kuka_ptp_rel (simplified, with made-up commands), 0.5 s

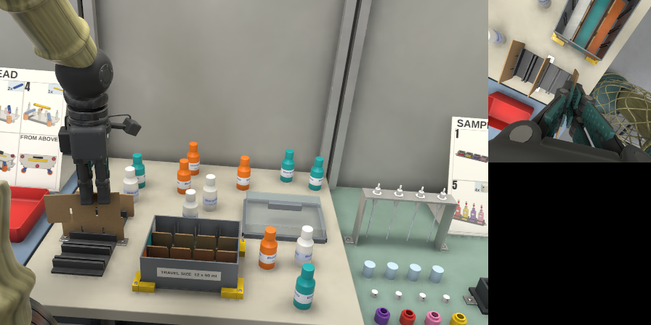R joints 156 -9 -21 128 29 -36 58, 555 -338 176, 0 1 -100, -99 16 0, 2. Torso joints 592. Camera -192 -316 639, 81 -34 -47, -35 -93 7

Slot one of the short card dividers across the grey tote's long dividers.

PTP_REL {A1 1.04, A2 6.07, A3 -0.22, A4 -0.84, A5 -9.68, A6 2.01, A7 -14.52}
GRIP(0.0)
